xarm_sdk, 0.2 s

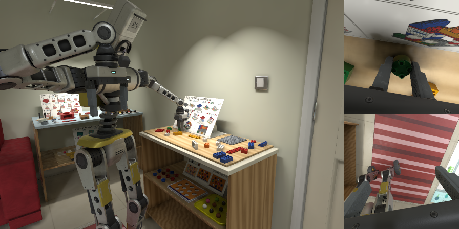R 350 -330 351, 0 0 -100, 0 -100 0, 110. L 109 631 37, 0 0 -100, 88 -48 0, 30. Base. Camera 800 -770 442, -47 86 -18, 88 48 -2
right.set_servo_cartesian([350.2, -329.9, 351.5, 180.0, 0.0, 0.0])
right.set_gripper_position(850)
left.set_servo_cartesian([108.7, 630.5, 37.3, 179.8, 0.1, 61.4])
left.set_gripper_position(235)
base.move(0.0, 0.0, 0.0)

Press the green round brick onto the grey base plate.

right.set_servo_cartesian([350.1, -330.1, 351.4, 180.0, 0.0, 0.0])
left.set_servo_cartesian([114.0, 625.0, 66.3, 179.8, 0.1, 62.4])
left.set_gripper_position(160)
base.move(-0.1, -0.1, 0.0)
